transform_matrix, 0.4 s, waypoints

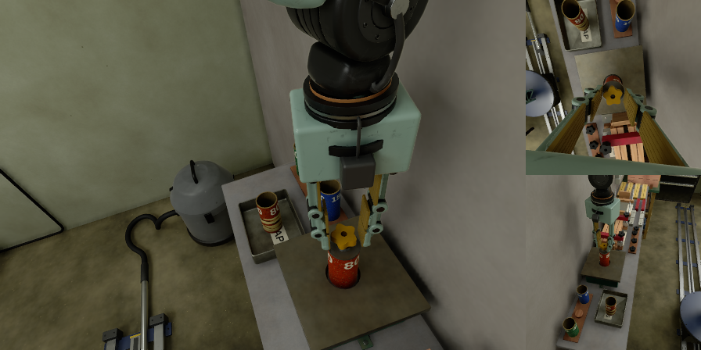R 867 145 243, 0 0 -100, 97 -25 0, 49. Base. Camera 743 -104 659, 6 71 -70, 95 -24 -17
matrix: 0.252 0.968 0.003 0.867 0.968 -0.252 0.002 0.145 0.003 0.002 -1.000 0.243; gripper: 0.049
base: 0.000 0.000 0.000

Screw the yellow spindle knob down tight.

matrix: -0.417 0.909 0.001 0.868 0.909 0.417 0.004 0.144 0.003 0.003 -1.000 0.243
